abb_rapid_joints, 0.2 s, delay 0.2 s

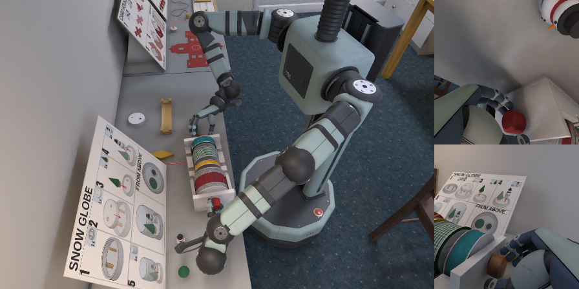R joints 93 30 40 130 -52 62 -67, 463 0 65, 36 66 -66, 93 -16 34, 39, tips 12 14 105, 18 65 106, 3 66 105, -10 65 102. L joints 94 28 26 35 31 -109 47, 514 265 62, -19 -98 1, 50 -9 86, 39, tips 13 -13 104, 20 -65 105, 6 -65 105, -8 -34 55. Torso joints 651. Base. Camera 653 647 839, -23 -59 -77, -93 36 0
T_ROB_R: MoveAbsJ [93.3,30.4,40.1,130.1,-52.2,62.5,-66.6], vmax, fine, tool0;
T_ROB_R: g_MoveTo 38.7;
T_ROB_R: Set_thumb [12.4,14.0,104.5];
T_ROB_R: Set_index [17.6,65.1,105.7];
T_ROB_R: Set_middle [3.0,65.6,105.3];
T_ROB_R: Set_ring [-10.5,65.3,102.4];
T_ROB_L: MoveAbsJ [94.1,27.7,26.0,34.9,31.2,-109.1,46.8], vmax, fine, tool0;
T_ROB_L: g_MoveTo 39.2;
T_ROB_L: Set_thumb [12.7,-12.9,104.3];
T_ROB_L: Set_index [20.3,-64.6,105.0];
T_ROB_L: Set_middle [5.7,-64.9,105.4];
T_ROB_L: Set_ring [-8.2,-34.1,55.1];
Set_torso [651.1];
Set_base [0.0,0.0,0.0];

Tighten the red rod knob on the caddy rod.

T_ROB_R: MoveAbsJ [93.1,29.8,40.3,129.9,-52.4,62.9,-66.7], vmax, fine, tool0;
T_ROB_R: g_MoveTo 10.5;
T_ROB_R: Set_thumb [12.4,23.6,104.6];
T_ROB_R: Set_index [17.6,57.8,105.9];
T_ROB_R: Set_middle [3.0,55.5,105.4];
T_ROB_R: Set_ring [-10.5,53.3,102.5];
T_ROB_L: MoveAbsJ [95.6,29.6,26.8,38.5,29.4,-106.0,48.8], vmax, fine, tool0;
T_ROB_L: g_MoveTo 9.2;
T_ROB_L: Set_thumb [12.8,-25.9,104.4];
T_ROB_L: Set_index [20.4,-55.5,105.1];
T_ROB_L: Set_middle [5.7,-53.1,105.5];
T_ROB_L: Set_ring [-8.2,-33.9,54.9];
